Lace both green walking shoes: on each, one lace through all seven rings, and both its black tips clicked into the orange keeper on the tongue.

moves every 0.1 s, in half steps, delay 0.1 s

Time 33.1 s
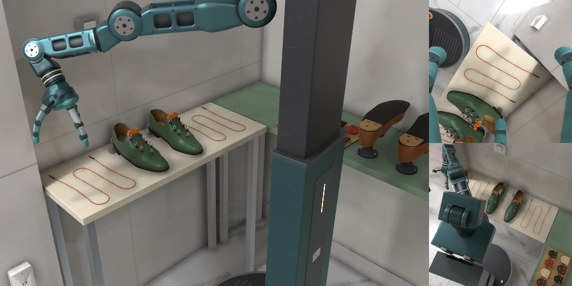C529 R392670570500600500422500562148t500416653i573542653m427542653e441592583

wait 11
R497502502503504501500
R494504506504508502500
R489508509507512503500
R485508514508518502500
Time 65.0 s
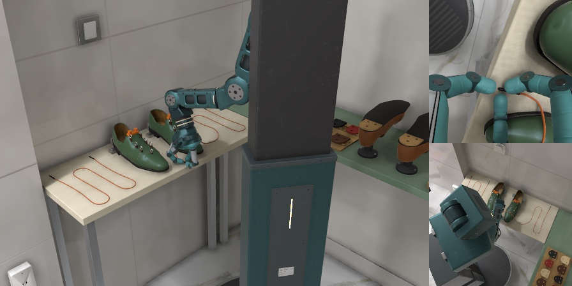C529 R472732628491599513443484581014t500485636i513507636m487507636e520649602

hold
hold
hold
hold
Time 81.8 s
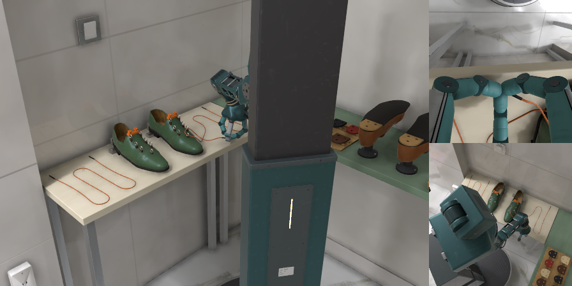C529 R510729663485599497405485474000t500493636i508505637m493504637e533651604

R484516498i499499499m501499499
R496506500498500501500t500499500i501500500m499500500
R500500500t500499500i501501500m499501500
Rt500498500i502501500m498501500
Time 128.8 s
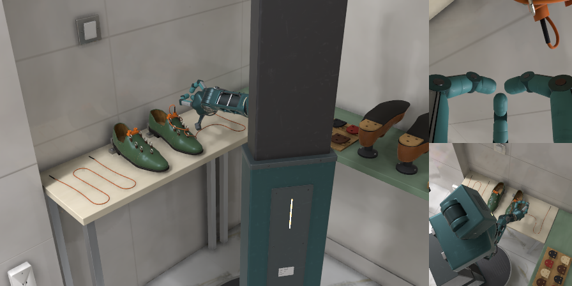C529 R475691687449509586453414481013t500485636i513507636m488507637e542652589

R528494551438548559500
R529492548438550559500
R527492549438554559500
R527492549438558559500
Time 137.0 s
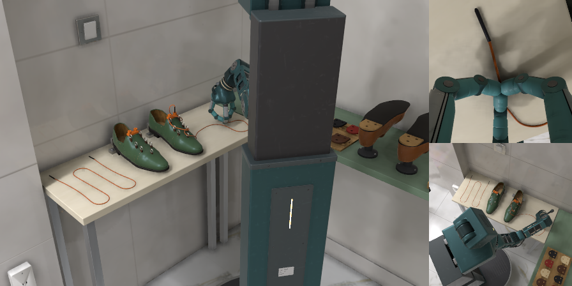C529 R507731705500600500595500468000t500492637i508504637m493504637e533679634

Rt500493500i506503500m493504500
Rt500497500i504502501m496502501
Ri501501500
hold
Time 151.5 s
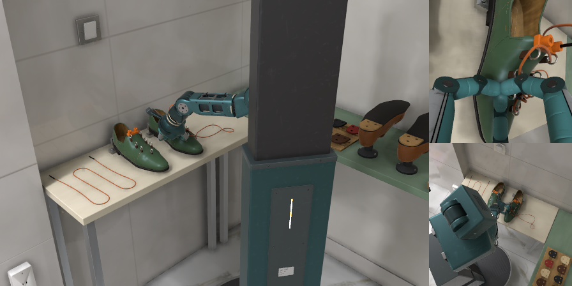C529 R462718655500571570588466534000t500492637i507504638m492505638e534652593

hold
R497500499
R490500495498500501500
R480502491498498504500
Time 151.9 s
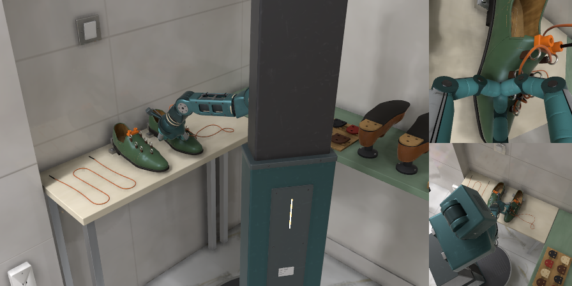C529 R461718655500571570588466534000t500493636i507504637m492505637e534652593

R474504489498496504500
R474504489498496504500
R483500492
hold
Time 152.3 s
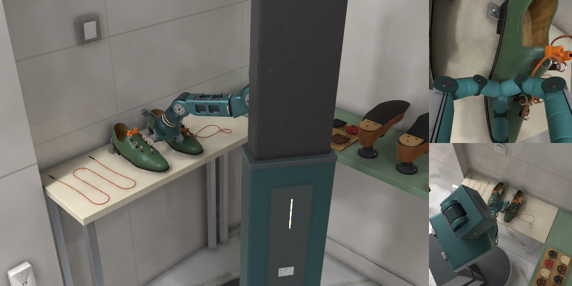C529 R456719653497572569588469537000t500493636i507504637m492505637e532652594

R500500500
hold
R501500502497500499500
R500498500486494500500
R498496497473486499500
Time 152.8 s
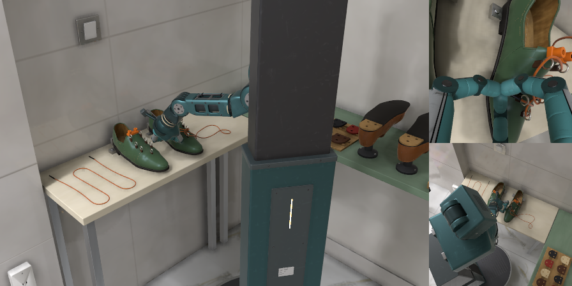C529 R456719653497573568587469537000t500493636i507504637m492505637e531652594

R502490484455470496500
R508486468444456494500t500500499i497498497m503498497
R512480449447442491500
R518482431456432491500m503498498
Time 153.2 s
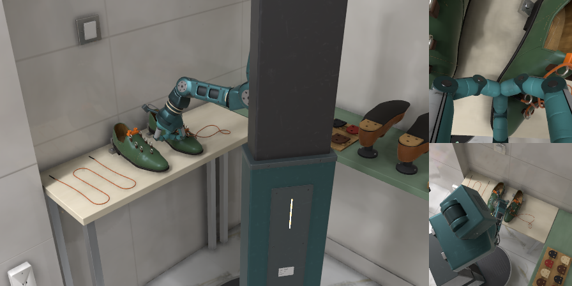C529 R457717648487591539574483565001t500492636i507504637m492505637e530652597

R522488417471428488500
R525492410484428486500
R528498408499428484500
R531502411510426482500
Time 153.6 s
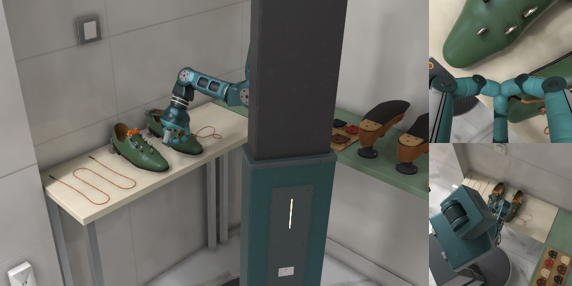C529 R461715630481597515533492594001t500492635i507504637m492505637e530652599

R534510421517422479500
R536518438522420479500
R537532476521420481500
R536546515518424484500
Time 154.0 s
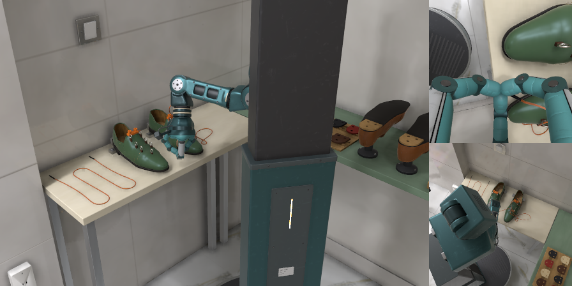C529 R468717616485597519477478595001t500492635i507504637m492505637e532652594

R524554549510442489500
R514554565504462495500
R504544557500480500500
R498534534t500501500
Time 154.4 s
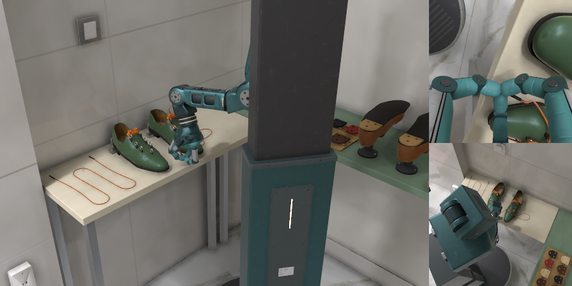C529 R473728626484597519443475578001t500492635i507504637m492505637e528652597

R495518515t500499500i499500498m501499498
Rt500496500i503502499m498501499
Rt500494501i505503500m496502500
Rm496503501
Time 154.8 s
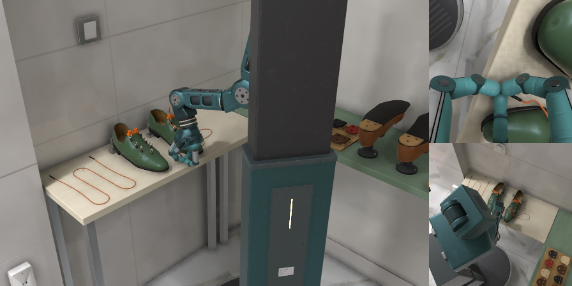C529 R472731629484597519442475577005t500489636i509505636m491505636e525651599

hold
hold
hold
R500486500502492499500
R497474502502476499500
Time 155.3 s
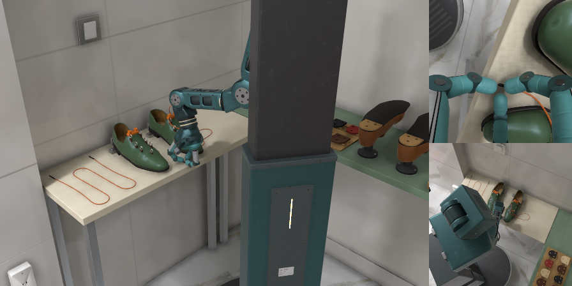C529 R472731629484597519442475577013t500486637i513507637m487507637e525651599

R489480509501442494500
R482496516500408486500
R477502524495390477500
R477498527490392470500
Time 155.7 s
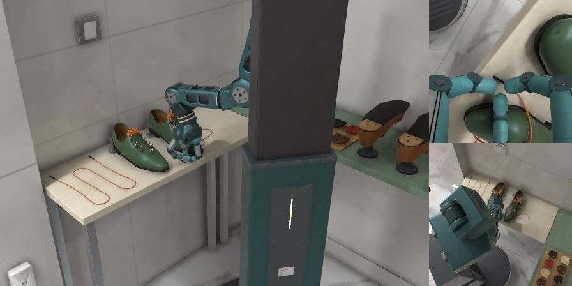C529 R470728630482597513416477550013t500486637i513507637m487507637e521650601

R483494525490414470500
R492494517495440474500
R498496508499470484500
R500496500500490493500
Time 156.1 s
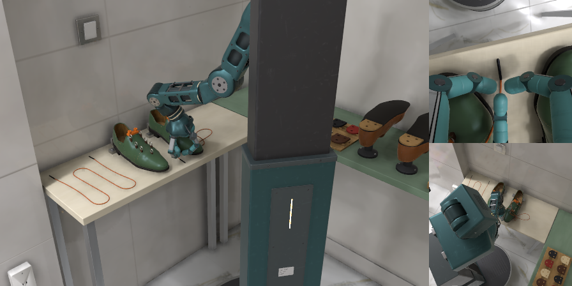C529 R467728635497600500400497492013t500486637i513507637m487507637e507644607

hold
R500500500
hold
hold
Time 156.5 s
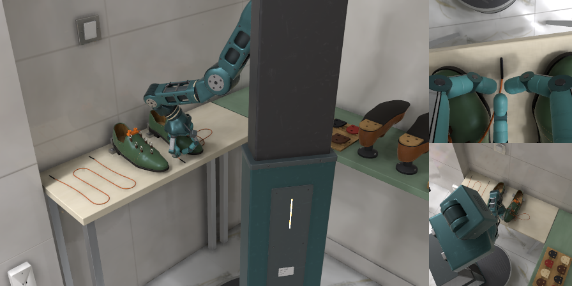C529 R467727635500600500401500487013t500486637i513507637m487507637e504643607

R499508498503498501500
R497518495503496501500
R498524497500494500500
R497524499498494501500
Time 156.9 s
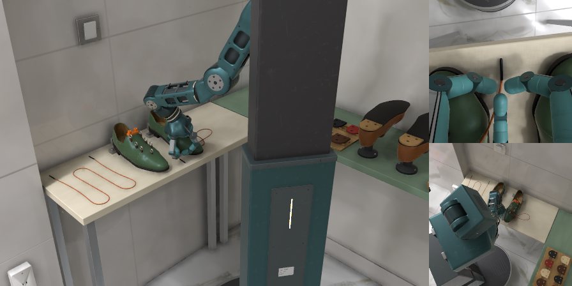C529 R467729635500600501401500486013t500486637i513507637m487507637e504643607

R499520503
R500516500
hold
hold
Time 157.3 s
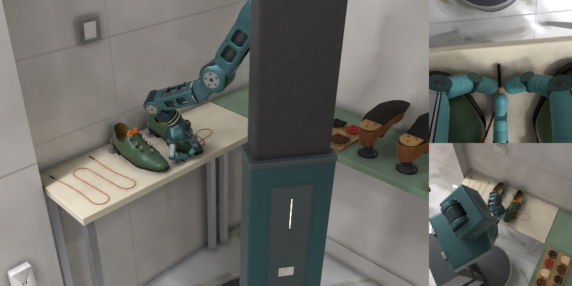C529 R467733635500600500401500484012t500486637i513507637m488507635e501641608

Rt500503500i498499500m501499502
Rt500505500i496498500m503498501
Rt500505500i496498500
Rt500505500i496498500m503498501
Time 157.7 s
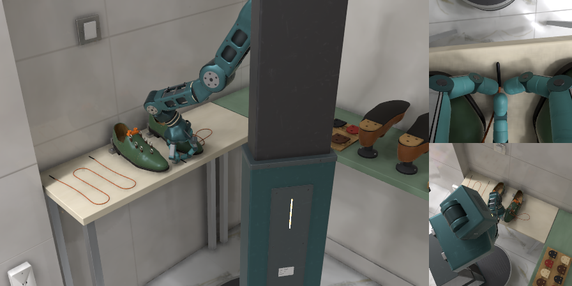C529 R466733635499600501401500484008t500489636i511506636m490506635e501641608

R503504498t500505500i496498500m503498502
Rt500505500i496498500m500500502
Rt500505500i501500500m498501501
Rt500502498i497498498m502499499
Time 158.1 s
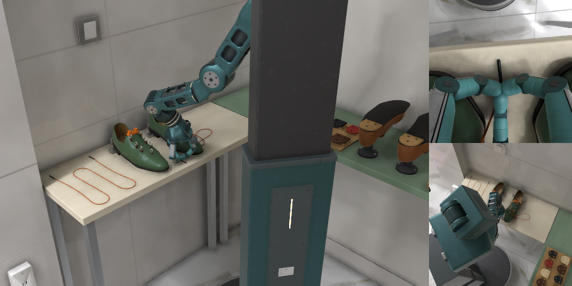C529 R466733635499600501401500484000t500493637i508504637m492504636e501641608

Rt500504496i494496495m505497497
Rt500507495i490494493m508495495
R502504499t500507495i490494493m508495495
R502494499
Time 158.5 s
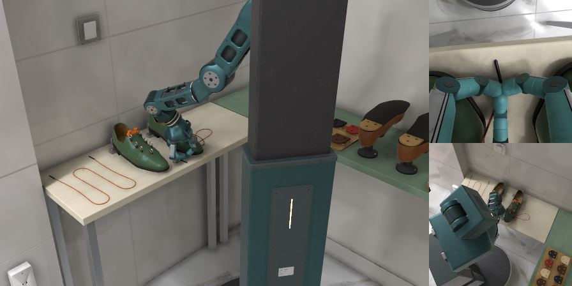C529 R466733635500600501401500484000t500494637i508505637m493504635e501641608

R502482499
R502470499
R502466499t500505496i493496495m505497496
R502478499t500504498i495497497m503498498
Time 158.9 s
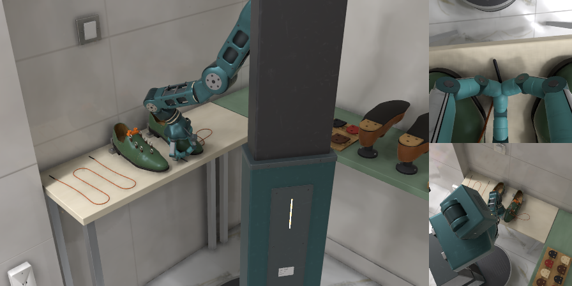C529 R467730635500600500401500484000t500494637i508504637m493504636e503643607

hold
Rt500504497
hold
hold
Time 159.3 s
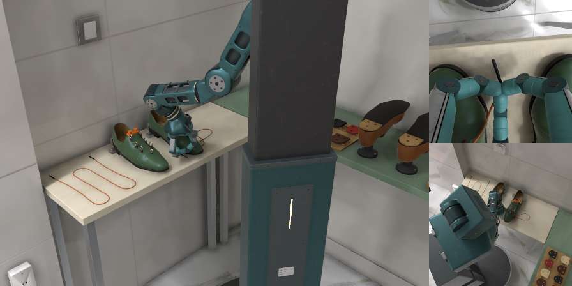C529 R467727634500600500401500484000t500494637i508505637m493504636e505644606

hold
R497488507502488506500
R493478514505474516500
R492470524514454529500
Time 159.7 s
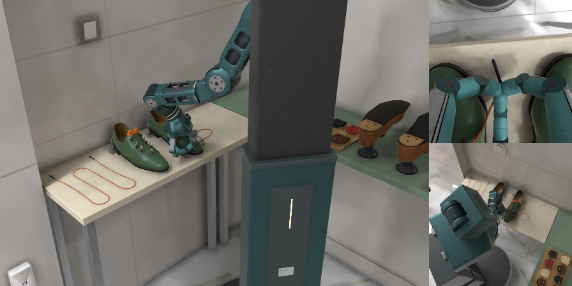C529 R466726635498600501402499481000t500494637i508505637m493504636e506644606

R495466532524436541500
R497458535537428545500i494496496m504498497
R499452536544430546500t500505496i493496495m505497496
R501450542552434543500t500506495i492495494m506497495
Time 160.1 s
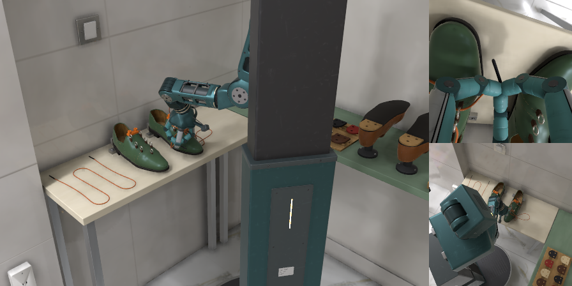C529 R464719641472595509420482443000t500493637i508505637m493504636e525651598

R500450548558438539500
R495458558560444530500t500507495i490494493m507496494
R492470565557450522500t500508494i490494492m508495493
R489492557545464514500
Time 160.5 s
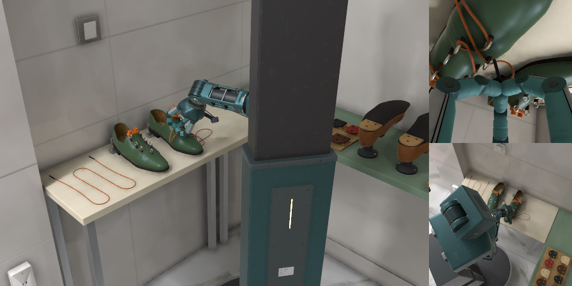C529 R463709651441578523457494410000t500494637i508504637m493504636e544652588

R488508544529478508500
R490510525514492503500
Rt500506496i492496495m506497496
Rt500504497i495497496m503498497
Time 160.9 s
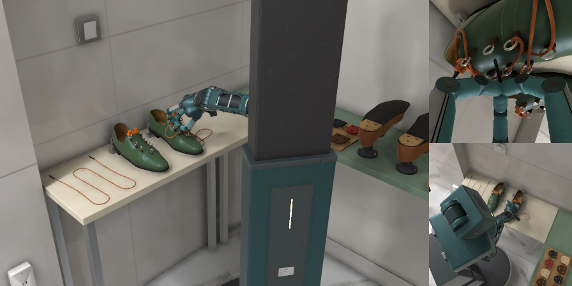C529 R460708661432568528474513404000t500494637i508504637m493504636e544652587

R502500499500500500500
hold
hold
hold
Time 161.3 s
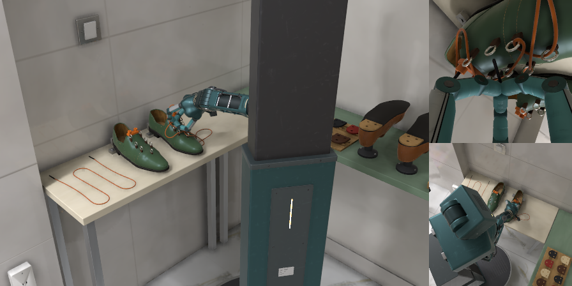C529 R461708661432568528475514404000t500493637i508504637m493504636e544652587

R504504507500502500500
R508506512
R513508516500502500500
R515510516
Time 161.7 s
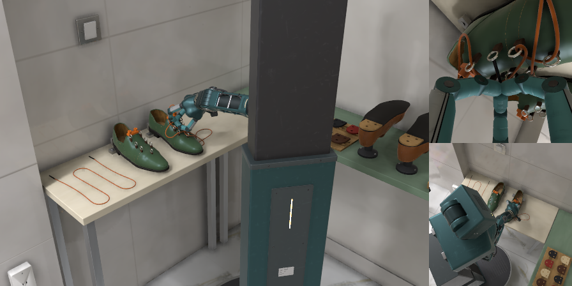C529 R461709662432568529474514405000t500493637i508504637m493504636e543652587

R515512516
R514512515
R509508511
hold
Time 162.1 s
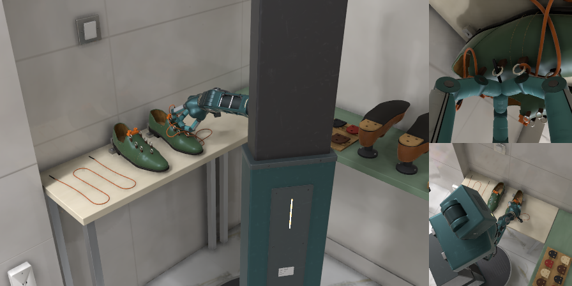C529 R465711666432568529473514405000t500493637i508504637m493504636e543652588

hold
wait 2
R499500498
Rt500500498i498499498m501500499
Rt500495499i502501499m497502500
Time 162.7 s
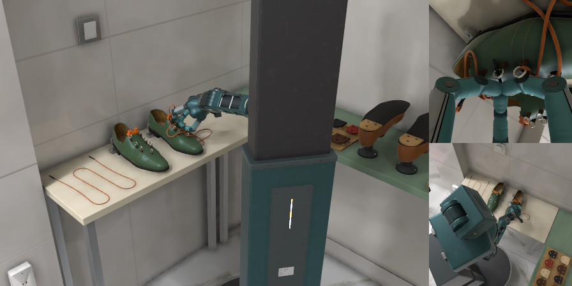C529 R465711666432568529473514405000t500493637i508504637m493504636e542652588

R502498499t500492499i505503499m495503500
R508490495i505503500
R516482492
R521478489
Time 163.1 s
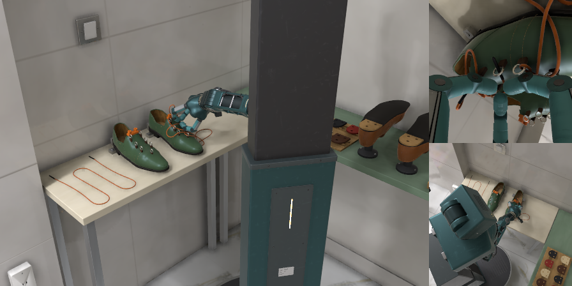C529 R466710665433568529473514405011t500486636i512507636m488507636e543652587

R520478490
R512486492
hold
hold
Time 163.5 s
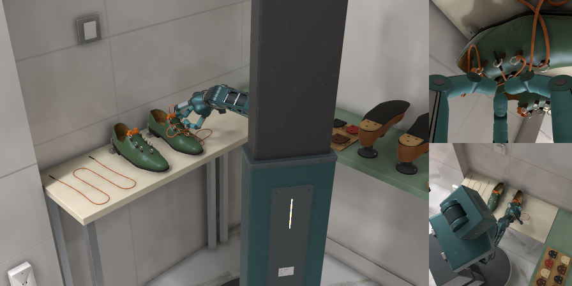C529 R469706663432568529473514405013t500485636i513507637m488507636e546652583

hold
hold
hold
hold
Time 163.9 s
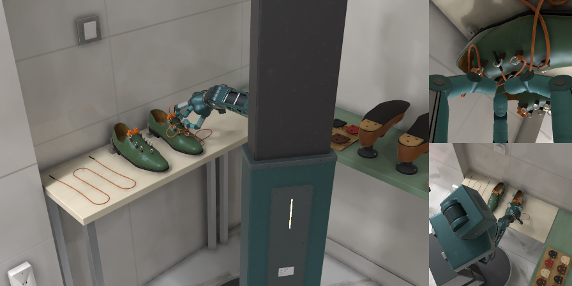C529 R469706663432568529473514405013t500485636i513507637m488507636e546652583

hold
hold
hold
hold
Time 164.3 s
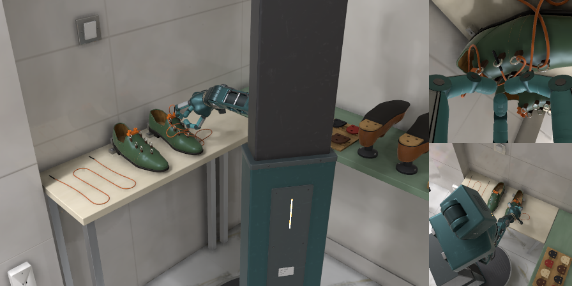C529 R469706663432568529473514405013t500485636i513507637m488507636e546652583

R508502509487512499500t500499500i501501500m498501500
R517506520470522498500
R519512533447528496500
R515518538430528495500
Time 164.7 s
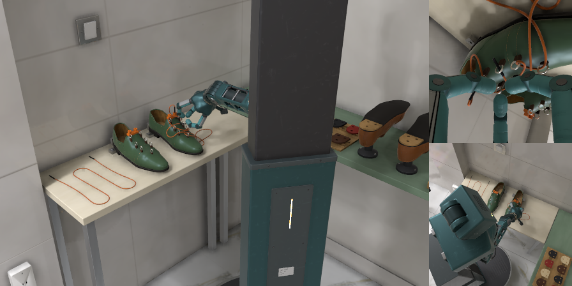C529 R471708666436572526464501407015t500484636i514508637m486508636e545652585

R513524539415524498500
R513526535403520501500
R506524524402518504500
R496520512414518503500
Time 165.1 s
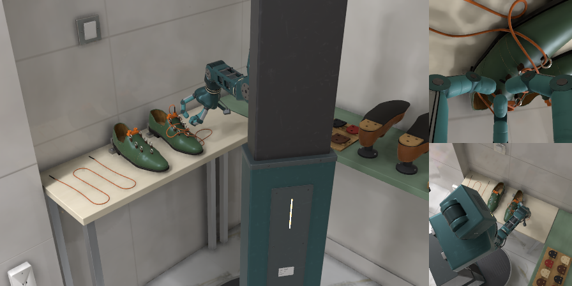C529 R474713672438578489450450430016t500484636i514508637m486508636e532651604

R490520499432516499500
R484516489462510496500
R482512483486504497500
hold
